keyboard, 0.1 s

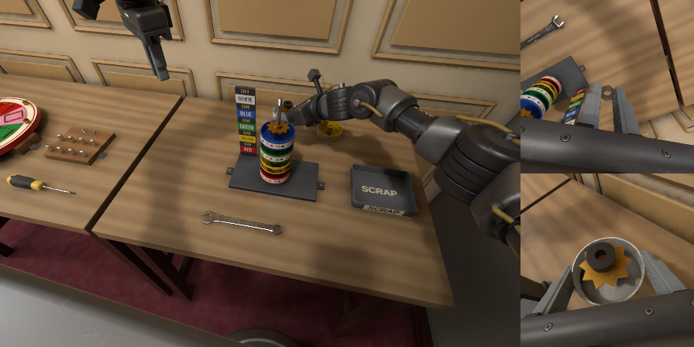R 82 460 626, -57 57 59, 72 0 69, 83. L -207 251 483, 0 100 0, -62 0 78, 16. Base. Head 15 50. Camera 568, 0 77 64, 100 0 0

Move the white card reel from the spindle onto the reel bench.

R> d1 f21 w1 x3 L> x16
